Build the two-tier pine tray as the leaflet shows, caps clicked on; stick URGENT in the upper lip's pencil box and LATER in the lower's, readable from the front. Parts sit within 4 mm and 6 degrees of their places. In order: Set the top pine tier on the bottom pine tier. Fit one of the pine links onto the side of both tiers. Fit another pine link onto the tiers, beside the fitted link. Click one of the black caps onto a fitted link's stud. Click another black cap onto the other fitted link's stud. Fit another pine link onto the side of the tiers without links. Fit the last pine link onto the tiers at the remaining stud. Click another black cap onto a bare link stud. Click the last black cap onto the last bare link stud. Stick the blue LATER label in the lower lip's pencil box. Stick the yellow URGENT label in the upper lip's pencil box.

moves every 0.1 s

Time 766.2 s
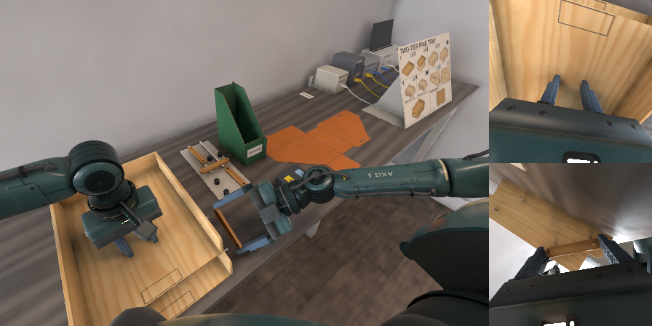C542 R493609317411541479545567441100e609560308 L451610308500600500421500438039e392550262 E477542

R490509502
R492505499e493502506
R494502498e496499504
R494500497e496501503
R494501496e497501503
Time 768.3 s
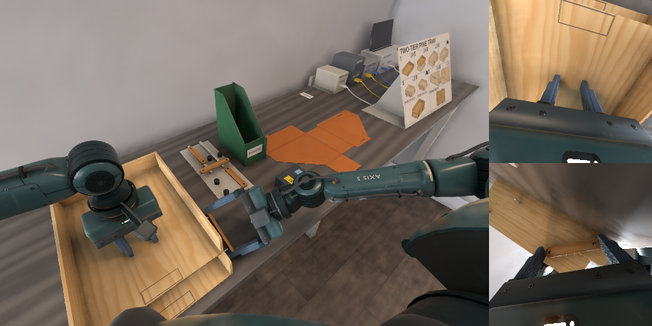C542 R489611316411541479545567441100e605561311 L451610308500600500421500438039e392550261 E477542

hold
R500499501
R500500500
hold
R499501498
R498501498
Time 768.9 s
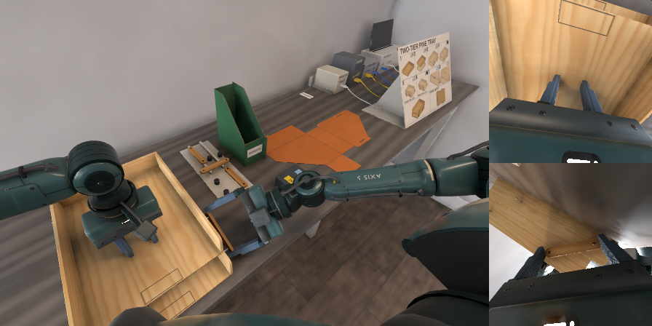C542 R489611316411541479545567441100e605561311 L451610308500600500421500438039e392550261 E477542

hold
R498501498499500501500
hold
hold
R499500499
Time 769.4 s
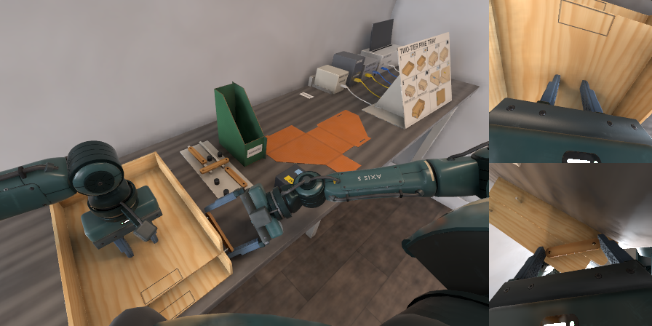C542 R489611316411541479544568441100e605561311 L451610307500600500421500438039e392550261 E477542

R500499500
R500499500
R500500499
R501501499
R501502498
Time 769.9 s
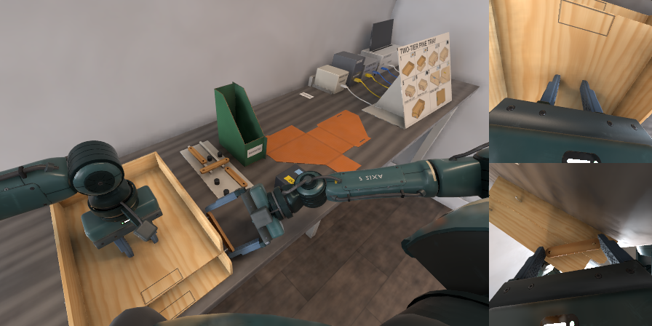C542 R490611315411540479544567441100e606561310 L451610308500600500421500438039e392550262 E477542

R500503499
R499504500
R498503501
R498503502
R498502502
